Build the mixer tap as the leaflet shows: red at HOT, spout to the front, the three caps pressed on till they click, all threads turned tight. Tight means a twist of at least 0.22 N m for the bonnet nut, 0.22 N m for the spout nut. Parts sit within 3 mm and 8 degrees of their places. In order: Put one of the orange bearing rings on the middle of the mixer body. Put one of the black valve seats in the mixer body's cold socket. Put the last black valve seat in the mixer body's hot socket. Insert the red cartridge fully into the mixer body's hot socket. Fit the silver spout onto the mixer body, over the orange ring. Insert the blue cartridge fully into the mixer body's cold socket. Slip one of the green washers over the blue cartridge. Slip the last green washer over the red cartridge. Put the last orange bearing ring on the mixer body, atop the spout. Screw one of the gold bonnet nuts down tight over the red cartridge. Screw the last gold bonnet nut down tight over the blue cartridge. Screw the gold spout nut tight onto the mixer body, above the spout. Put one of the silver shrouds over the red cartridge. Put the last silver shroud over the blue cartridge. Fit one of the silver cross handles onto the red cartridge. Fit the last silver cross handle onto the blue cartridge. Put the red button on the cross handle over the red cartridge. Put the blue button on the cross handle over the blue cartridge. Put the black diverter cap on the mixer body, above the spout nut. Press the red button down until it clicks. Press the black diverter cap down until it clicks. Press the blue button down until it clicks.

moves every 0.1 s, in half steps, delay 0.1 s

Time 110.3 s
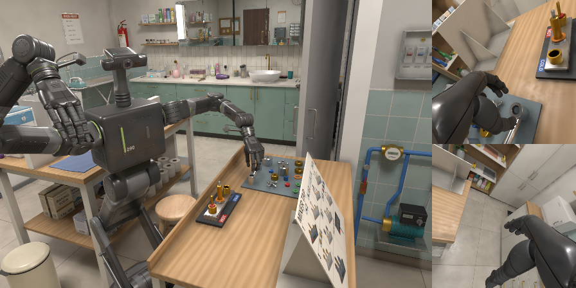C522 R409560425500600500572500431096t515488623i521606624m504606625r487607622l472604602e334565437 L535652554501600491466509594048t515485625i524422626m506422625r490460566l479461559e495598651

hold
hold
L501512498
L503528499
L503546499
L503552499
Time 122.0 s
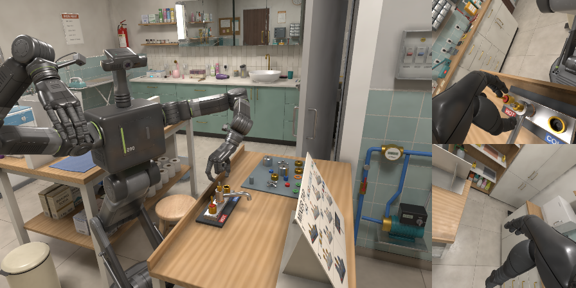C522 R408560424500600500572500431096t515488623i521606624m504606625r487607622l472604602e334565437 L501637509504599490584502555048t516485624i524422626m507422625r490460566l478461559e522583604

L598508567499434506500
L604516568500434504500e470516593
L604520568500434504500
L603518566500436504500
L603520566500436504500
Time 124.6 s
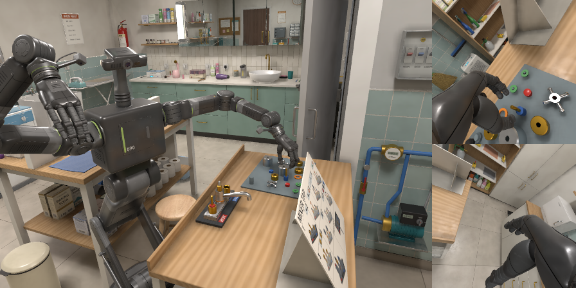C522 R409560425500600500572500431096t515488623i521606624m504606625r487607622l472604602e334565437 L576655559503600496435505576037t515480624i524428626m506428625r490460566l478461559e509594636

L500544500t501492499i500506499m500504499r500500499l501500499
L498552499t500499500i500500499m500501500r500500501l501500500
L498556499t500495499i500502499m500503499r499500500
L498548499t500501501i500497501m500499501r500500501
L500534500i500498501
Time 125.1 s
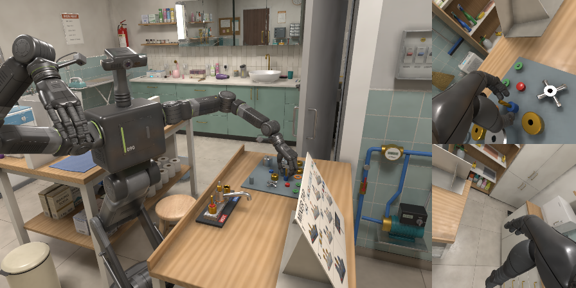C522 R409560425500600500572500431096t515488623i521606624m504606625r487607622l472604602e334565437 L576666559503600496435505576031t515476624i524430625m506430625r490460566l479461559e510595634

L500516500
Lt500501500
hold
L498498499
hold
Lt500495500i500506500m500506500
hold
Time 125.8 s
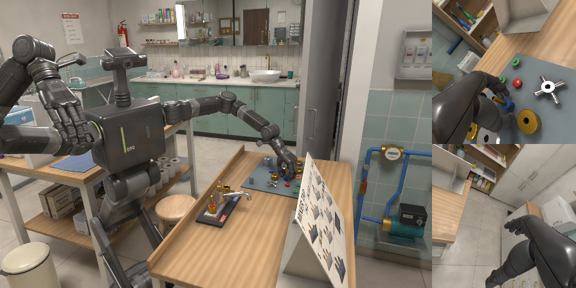C522 R409560425500600500572500431096t515488623i521606624m504606625r487607622l472604602e334565437 L576669559504600496435505576032t515477624i524430626m507430626r490460566l479461559e510595634

Lt500495500i500507500m500506500
Lt500495500i500505500m500505500
Lt500496500
Lt500498499i500503499m500502499
Lt500494498i499504498m500504498r500500498l500500499
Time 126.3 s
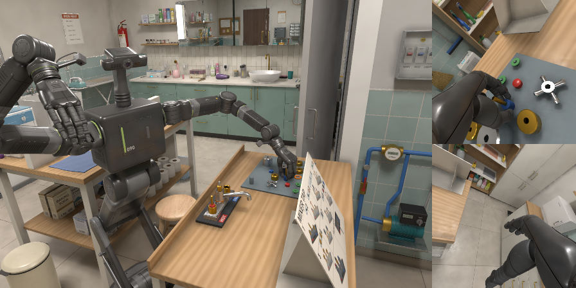C522 R409560425500600500572500431096t515488623i521606624m504606625r487607622l472604602e334565437 L576669559504600496435505576018t515470624i524438626m506438626r490460566l479461559e510595634

Lt500490497i499507498m500506498r500500497l500500497
L498490499500502500500t501489497
L498474499r500500497l501500497
L486458492500506500500r500500497
L463450481500510500500t501491498m499504498r500500497l501499498
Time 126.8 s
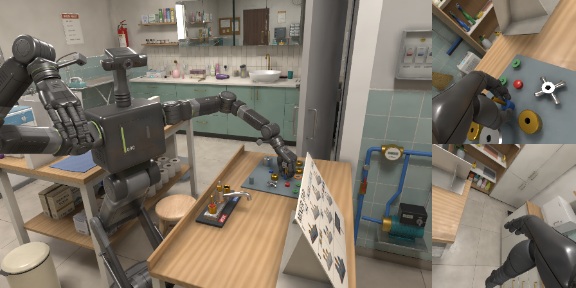C522 R409560425500600500572500431096t515488623i521606624m504606625r487607622l472604602e334565437 L575664558503600496437505578015t515469624i524440625m507439625r490460562l479461555e510595635

L431456468500516500500t501492498i499504499r500500497l500500498
L407468456500518500500r500500497l500500498
L393476450500518500500t501493498m500503499l500500498
L387480447502518501500r500499498l500499498
L387482447502518501500t501494499i500503499m500502499
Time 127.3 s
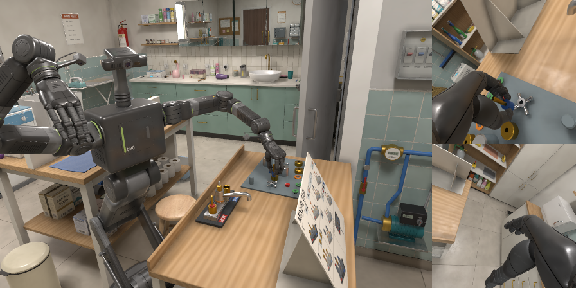C522 R409560425500600500572500431096t515488623i521606624m504606625r487607622l472604602e334565437 L555657549503600496447505585015t515469624i523439625m506439625r491460558l479460552e506595639

L387482447500518500500l500499499
L389482448499518502500r499499499
L392482447499518502500t500495499r499498499l500499500
L390482446499520502500t500496499r499498500e517492478
L390482446500520500500i499502499m500502499r500499501l500500501e523488472
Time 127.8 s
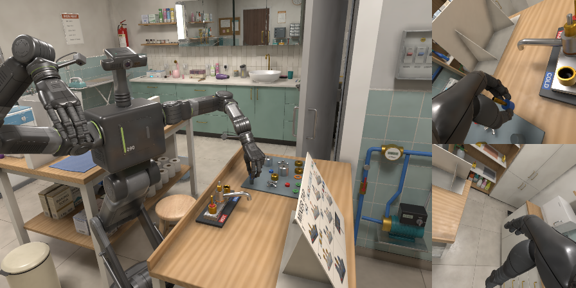C522 R409560425500600500572500431096t515488623i521606624m504606625r487607622l472604602e334565437 L529654536502600495460505592015t515469624i524439625m506439625r490458557l478459552e507594638

L390480446500518500500t500497499r500500502l501501502e527488465
L394484451502516501500i500501500m500501500r500501502e531490458
L411488458499514502500t500494499i500502500m500502500e528490459
L434496470499512502500t501491498i500504499m500503499r500500499
L463504484499508502500r500499498l500499499
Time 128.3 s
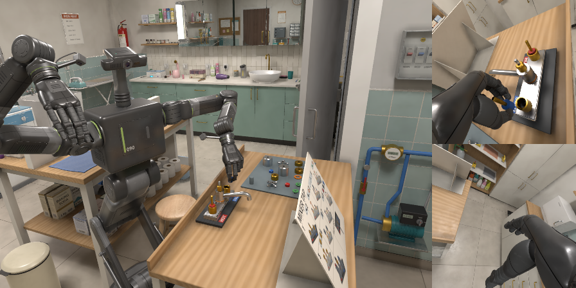C522 R408560425500600500572500431096t515488623i521606624m504606625r487607622l472604602e334565437 L506651525502600495473505596015t515469624i524439625m506439625r490458559l479460554e514592629

L483504493t500494499i499505499
Lt500496499i499503499
Lt500497499r500500501l500500501
Li500502499m500502499r500501502l500501502
Lt500497500i500501500m500501500r500501503
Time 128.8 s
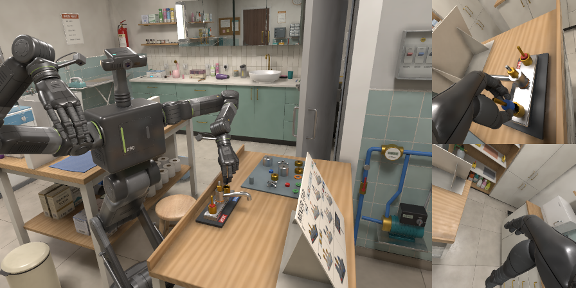C522 R409560425500600500572500431096t515488623i521606624m504606625r487607622l472604602e334565437 L505651525501600495474505596016t515470624i524440625m506440625r490458559l478459554e514592627

Lr500501503l501501502
L502498501t501495499i499502500
Lt501497499
L502498501l500500501
Lt500498499i500502499r500500501
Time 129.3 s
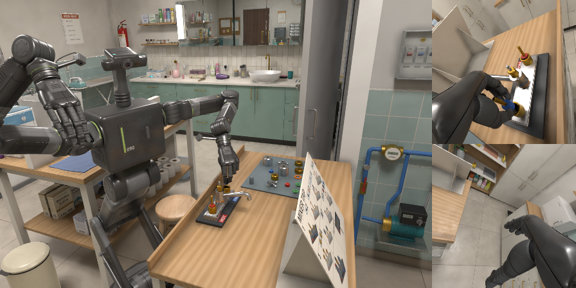C522 R409560425500600500572500431096t515488623i521606624m504606625r487607622l472604602e334565437 L505651525501600495474505596016t515470625i523439626m506439625r490459562l479460556e514592627

Ll500500501
Lr500501501l500500501
L502500501t500498500i500501500r500501501
L503502499502500501500t500496499
L504506498504500505500i500502500m500502499
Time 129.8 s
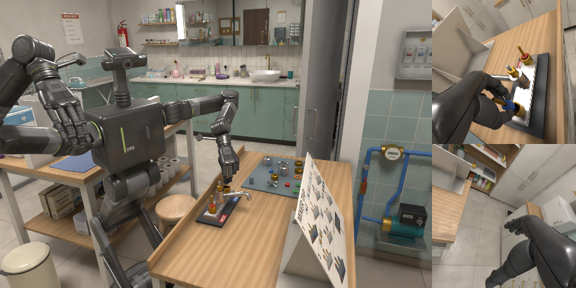C522 R409560425500600500572500431096t515488623i521606624m504606625r487607622l472604602e334565437 L505651525501600495474505596016t515470624i524439626m506439625r490460563l478460557e514592627

L504512498503500506500r500499499
L503516499t500498499m500501499
L502516501t501498500
L500514500m500501500r500500501
L500512500t501496500
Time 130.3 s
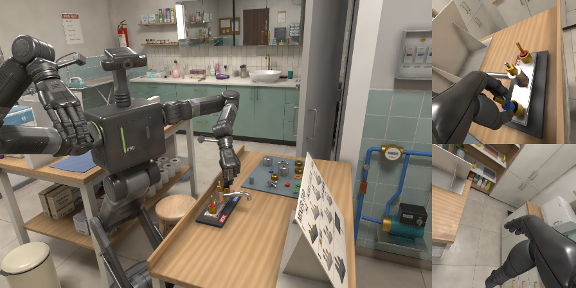C522 R409560425500600500572500431096t515488623i521606624m504606625r487607622l472604602e334565437 L505655525498600496474503597016t515471625i524440626m506439625r490459563l478460557e515592626

L500512500
L500508500t500497499
hold
Lt500498499
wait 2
Lt500499500i500501500
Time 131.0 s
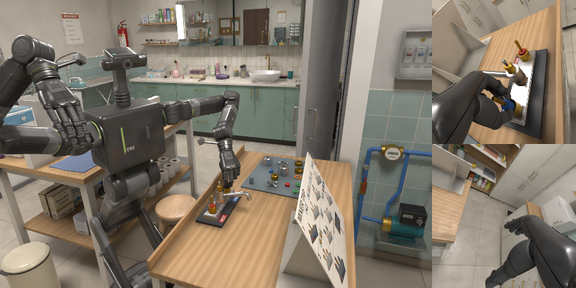C522 R409560425500600500572500431096t515488623i521606624m504606625r487607622l472604602e334565437 L505656525498600496474503596018t515471624i524438626m506438625r490459563l478460557e515593626

L500498500t500499500i500499500m500501500
Lt500501500m500499500
Lt500502500i500498500m500498500
Lt500503500i500497500m500497500
Lt500503500i500497500m500497500
L499490502t500503500i500494500m500495500r500500501l500500501
L501482503499500497500t500501500r500500502
L500478504499500495500m500497500l500500501
L498480503499500495500l501500501
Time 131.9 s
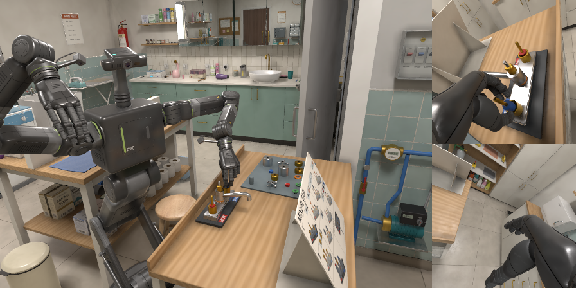C522 R409560425500600500572500431096t515488623i521606624m504606625r487607622l472604602e334565437 L505653525500600496474504596028t515475624i524432626m506433625r490459565l478460558e515593627

L499486502i499500499r500501501
hold
L500498500l500501501
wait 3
Lt500497500i500501500m500503500
Lt500495500i500503500m500505500
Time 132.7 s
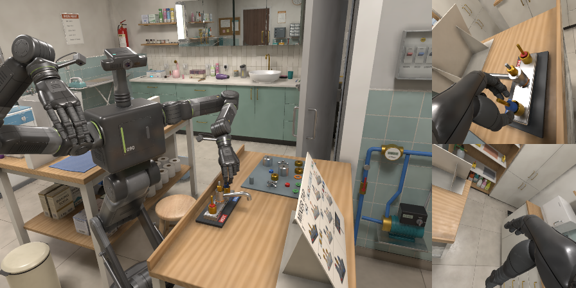C522 R409560425500600500572500431096t515488623i521606624m504606625r487607622l472604602e334565437 L505652525501600495474505596027t515474624i523432625m506433625r490460566l479461559e514592627

Lm500505500
Lt500496500i500504500m500505500
Lt500496500i500504500m500505500
Lt500496500m500505500
Lt500496500i500504500m500506500
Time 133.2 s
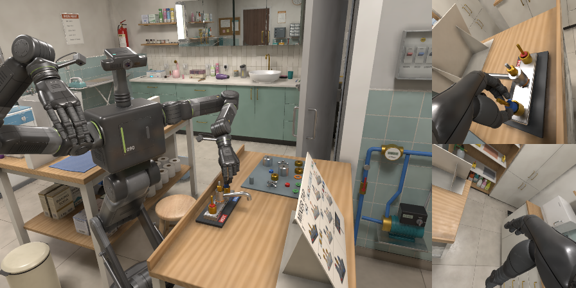C522 R409560425500600500572500431096t515488623i521606624m504606625r487607622l472604602e334565437 L505652525501600495474505596012t515466624i523438625m506442626r490460566l479461559e514592627

Lt500496500i500504500m500506500
Lt500496500i500504500m500506499
Lt500496500i500504500m500503499
Lt500496500i500504500m500500499
Lt499500500i500504500m500499500
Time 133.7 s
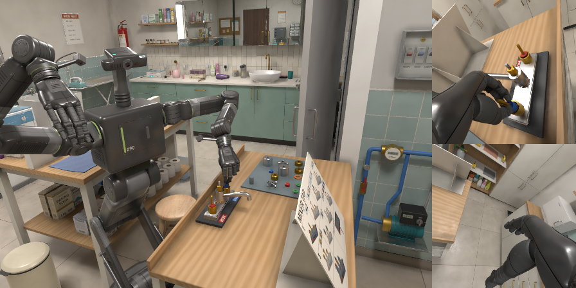C522 R409560425500600500572500431096t515488623i521606624m504606625r487607622l472604602e334565437 L505652525501600495474505596002t516462625i523444625m506446625r490460566l479461559e514592627

Li500504500
Li500505500
Lt500496499i500501499m500501499
Lt501491498i499502499m500503499r500499498l500500499
L502500501t501490497i499502498m500504498r500500497l501500497
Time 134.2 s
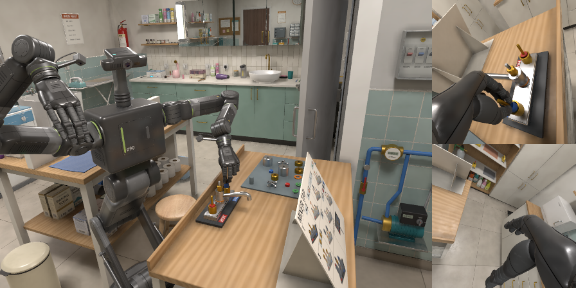C522 R409560425500600500572500431096t515488623i521606624m504606625r487607622l472604602e334565437 L505652525501600495474505596000t515461624i524446625m506446625r490460565l478461559e514592627

L500510500r500500497
L500520500r500500497l501499497
L500530500r500500497l501499497
L500536500t501492497i499504499m499504499r500500497
L502540501t501490497r500500497l500500498
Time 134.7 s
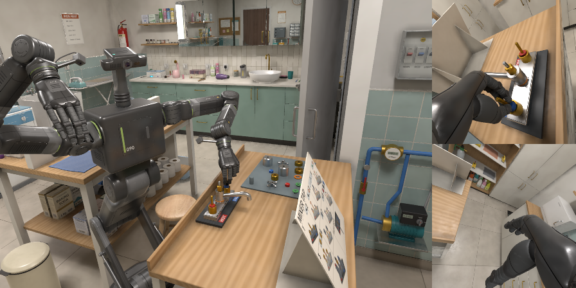C522 R408560425500600500572500431096t515488623i521606624m504606625r487607622l472604602e334565437 L505655525502600495474505596000t515460624i524446625m506447624r490460561l479460555e515593627

L502538501t501489496i499505498m500504498r500500497l500500498
L501534503i499504499l500500498
Lr499499498l500499498
L502526504
L502518504
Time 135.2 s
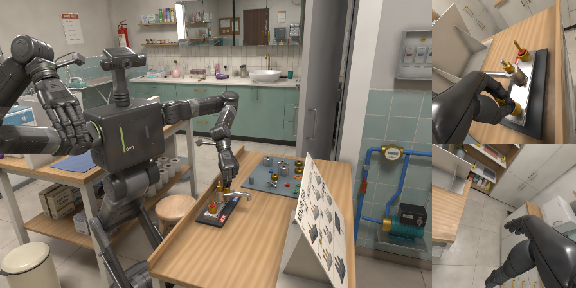C522 R408560425500600500572500431096t515488623i521606624m504606625r487607622l472604602e334565437 L505656525502600493474507596000t515461624i523448625m506449624r490459557l479459552e515594627

L502510504r500499499l500499499
L501504503
L501504503
Lr500498499
hold
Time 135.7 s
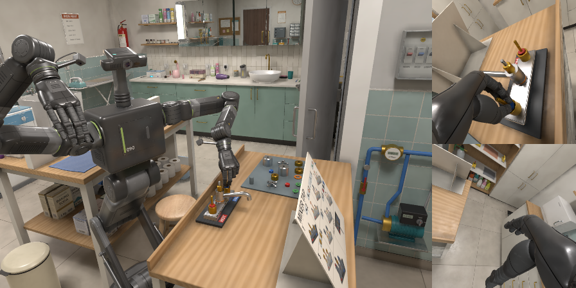C522 R408560425500600500572500431096t515488623i521606624m504606625r487607622l472604602e334565437 L505656525501600495474505596000t515460624i523447625m507448624r490457556l478458551e515594627

hold
L502504501t501492497i499502499m499502499r500500501l500500501
L502502501t501503500i500493500m500492501r500500503l501501503
Lt500516500i501484500m500482501r500502507l501502507
Lt500520501i501482501m500480501r500502508l500502504
Li500484500m500483500r500502506
L500496500i500493500m500492500l500500502
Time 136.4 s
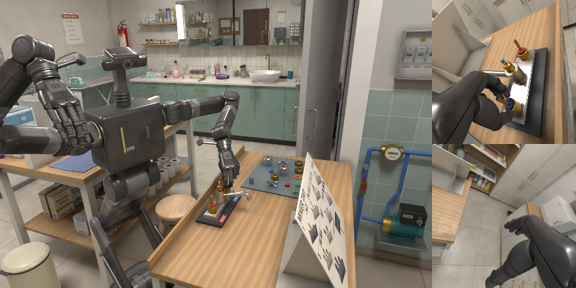C522 R409560425500600500572500431096t515488623i521606624m504606625r487607622l472604602e334565437 L505657525501600495474505596034t515477624i524429625m506428625r490459564l478461556e515594627

L500482500m500498500r500500502
L500464500r500500501
L500448500m500501500l500500502
L504440500
L530448501
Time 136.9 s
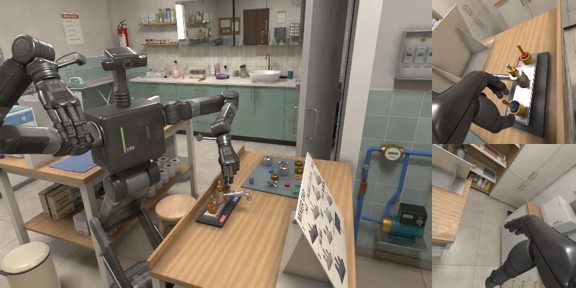C522 R409560425500600500572500431096t515488623i521606624m504606625r487607622l472604602e334565437 L505647525501600495474505597039t515480625i524426625m506426625r490460566l478461559e514592628

Re500500500 L563466503e492486514
L591488506500498500500l501500500
L607502506
L615510508
L618512507500498500500
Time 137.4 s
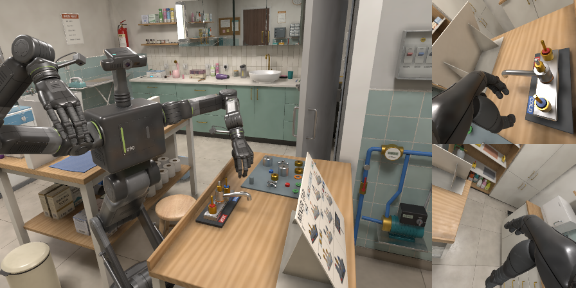C522 R409560425500600500572500431096t515488623i521606624m504606625r487607622l472604602e334565437 L528645527501600495473505596039t515480625i524426625m506426625r490460566l479461559e513591630

L616510506
L616510506
L616510506499498497500
L615512508
L615510508
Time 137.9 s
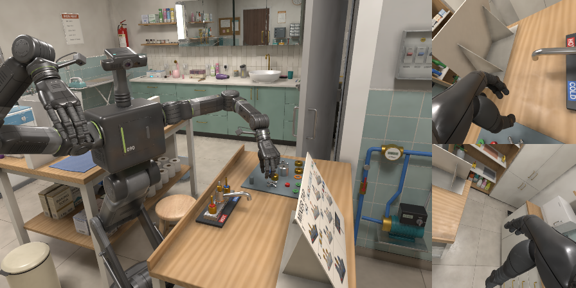C522 R409560425500600500572500431096t515488623i521606624m504606625r487607622l472604602e334565437 L552648528501600495472505596039t515480625i524426625m506426625r490460566l479461559e516591624

L615510508498498499500e522500453
L609510507
L600508506
L578506505501498498500
L555504504
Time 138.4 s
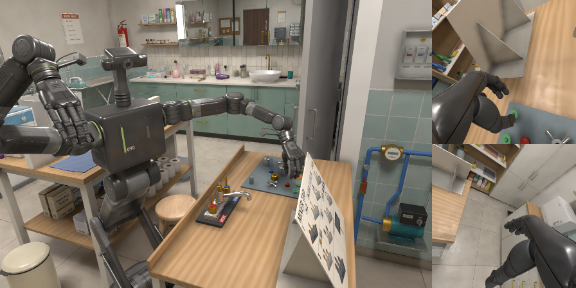C522 R409560425500600500572500431096t515488623i521606624m504606625r487607622l472604602e334565437 L577650530501600495471505596039t515480625i524426625m506426625r490460566l479461559e521593613

L529500502
hold
hold
hold
hold
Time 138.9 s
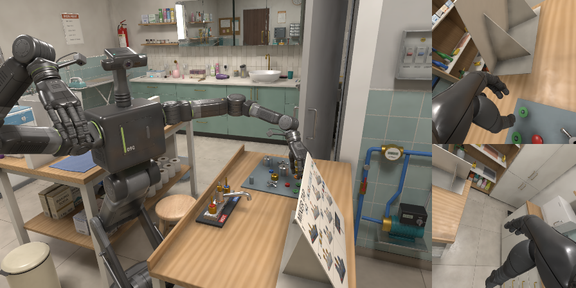C522 R409560425500600500572500431096t515488623i521606624m504606625r487607622l472604602e334565437 L581651530501600495471505595039t515480625i524426625m506426625r490460566l479461559e521593610

hold
hold
L497498501
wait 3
L497510501
L498528499
L500552500
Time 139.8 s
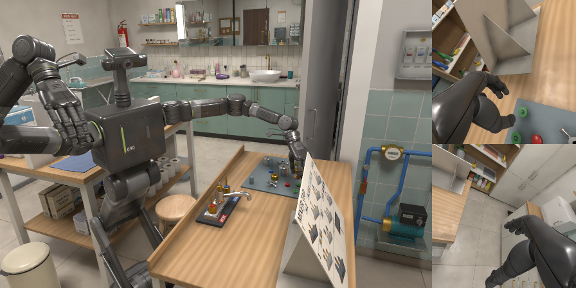C522 R409560425500600500572500431096t515488623i521606624m504606625r487607622l472604602e334565437 L580652530501600495470505595039t515480625i524426625m506426625r490460566l479461559e521594610

L500566500
L499572502
L499566502e502522488
L500548500
L498532499
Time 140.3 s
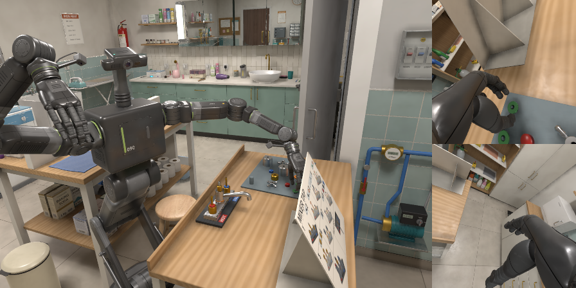C522 R409560425500600500572500431096t515488623i521606624m504606625r487607622l472604602e334565437 L581667530501600495471505595039t515480625i524426625m506426625r490460566l479461559e522600608

hold
L497504501
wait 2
Lt500497500i500502500m500502500
Lt500494500i500505500m500505500
hold
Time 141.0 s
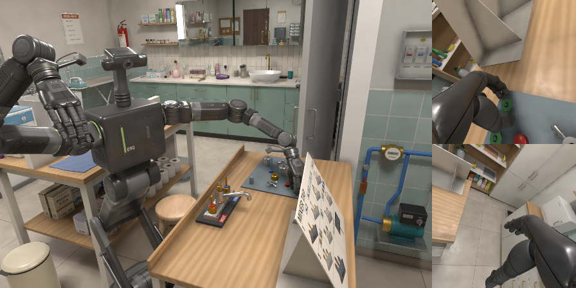C522 R409560425500600500572500431096t515488623i521606624m504606625r487607622l472604602e334565437 L580670530501600495471505595035t515478625i524428625m506428625r490460566l479461559e522601607

Lt500495500i500505500m500504500
Lt500495500i500505500m500504500
Lt500495500i500505500m500504500
Lt500495500i500505500m500504500
Lt500500499i500505500m500505500
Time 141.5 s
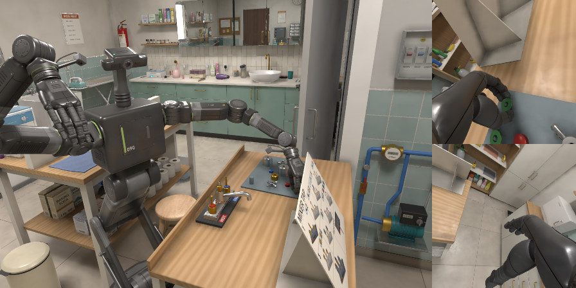C522 R409560425500600500572500431096t515488623i521606624m504606625r487607622l472604602e334565437 L580670530501600495471505595022t515471625i524435625m506434625r490460566l479461559e522601607

Lt500498499i499501500m500501500
Lt501493498i499502499m500501499r500500499l500500499
L500496500t501488498i499502499m500501499r500500497l500500497
L500482500t501490498m500503499
L496466500i499505499r500500497l501500497
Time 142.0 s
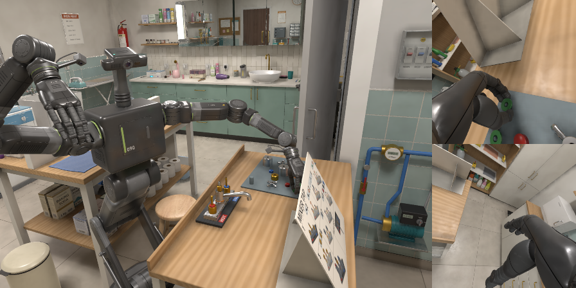C522 R409560425500600500572500431096t515488623i521606624m504606625r487607622l472604602e334565437 L580670530501600495471505595020t515470624i524435626m506434625r490460564l479460558e522600607

L476452498r500500497l501499498
L446452497l501499498
L415452495500502500500m500504498r500500497l500500498
L393458494
L382462493r500500497l500500498
